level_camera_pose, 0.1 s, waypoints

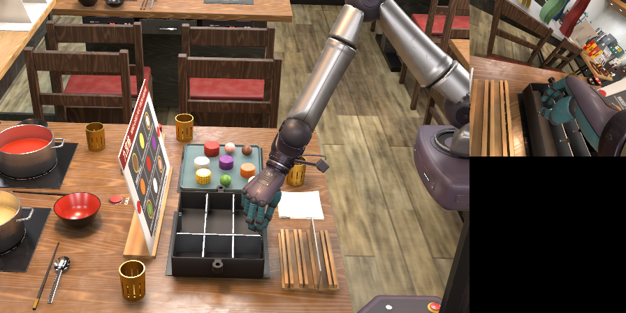R 92 957 1201, -8 99 -10, -62 -13 -78, 12, tips 15 34 124, 24 60 125, 7 61 125, -10 41 66, -22 39 60. Base. Camera 1060, 2 54 84, 100 -3 0
R523739550492599490438487422012t500500500i500500500m500500500r500500500l500500500 B500500500

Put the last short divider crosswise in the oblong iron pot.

R531739549490599492424488436011t500501500r500500499l501500499 B500501500
